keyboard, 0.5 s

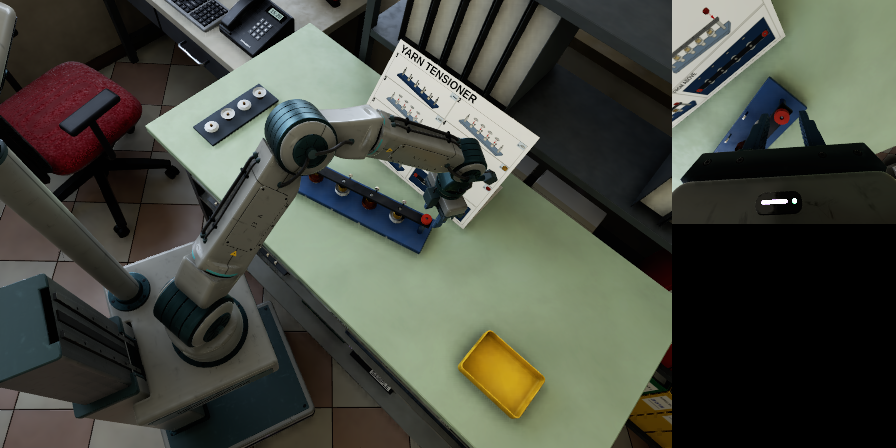R 304 921 505, -1 100 0, 28 0 -96, 42. Base. Camera 1040, 7 89 45, 100 -7 0

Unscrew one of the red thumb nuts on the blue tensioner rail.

> f4
